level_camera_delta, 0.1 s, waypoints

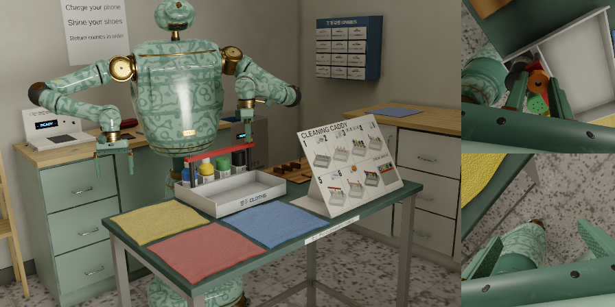R -455 496 1548, 2 99 -16, -100 0 -9, 110. L 49 415 1666, 1 100 -2, -4 -2 -100, 29. Base. Camera 610, -1 27 96, 100 5 0

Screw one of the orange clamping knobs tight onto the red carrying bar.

R500500500 L500500500501498500516 B500500500
